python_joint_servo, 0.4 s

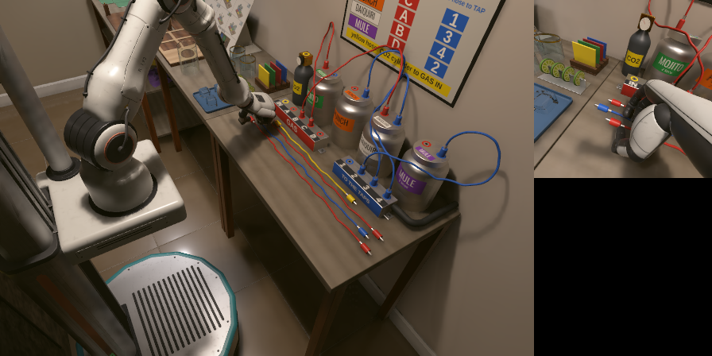R joints -25 39 117 5 -20 36, 606 302 18, -1 34 -94, 100 0 -1, 13, tips 25 42 154, 24 91 156, 9 61 105, -14 57 93, -30 55 85. Torso joints 595. Base. Camera 69 -696 866, 36 59 -72, 87 -50 2
arm.servo_j([-0.436, 0.677, 2.045, 0.092, -0.346, 0.636])
arm.gripper.move(0.013)
arm.move_thumb(0.025, 0.042, 0.154)
arm.move_index(0.024, 0.091, 0.156)
arm.move_middle(0.009, 0.061, 0.105)
arm.move_ring(-0.014, 0.057, 0.093)
arm.move_little(-0.030, 0.055, 0.085)
torso.move(0.595)
base.move(0.000, 0.000, 0.000)

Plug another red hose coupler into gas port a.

arm.servo_j([-0.445, 0.698, 2.058, -0.011, -0.393, 0.708])
arm.move_middle(0.009, 0.062, 0.105)
